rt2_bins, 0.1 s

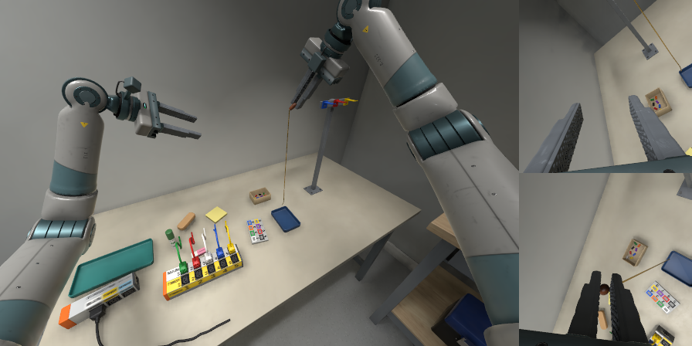R 768 -128 523, 42 34 -84, -61 -58 -54, 13. L 716 220 455, 60 -64 -47, -77 -32 -55, 60. Base. Head 0 33. Camera 145 1 645, 84 0 -55, 0 -100 0

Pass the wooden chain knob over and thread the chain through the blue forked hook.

0 132 118 130 117 124 135 235 128 129 127 128 128 129 136 128 128 128 128 128
